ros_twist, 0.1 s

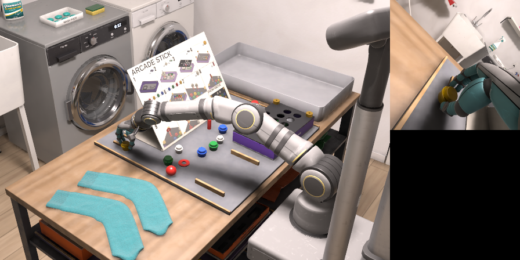R 728 96 35, 12 -1 -99, 99 -9 12, 31, tips 13 18 105, 18 61 105, 3 62 105. Base. Camera -305 1063 1023, 50 -66 -55, -79 -61 1

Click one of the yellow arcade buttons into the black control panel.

twist: {linear: {x: 0.000, y: 0.000, z: 0.000}, angular: {x: 0.00, y: 0.00, z: 0.00}}
gripper: {position: 0.024}
thumb: {thumb_x: 0.000, thumb_y: 0.011, thumb_z: 0.000}
index: {index_x: 0.000, index_y: -0.014, index_z: 0.000}
middle: {middle_x: 0.000, middle_y: 0.000, middle_z: 0.000}
cmd_vel: {linear: {x: 0.000, y: 0.000}, angular: {z: 0.00}}
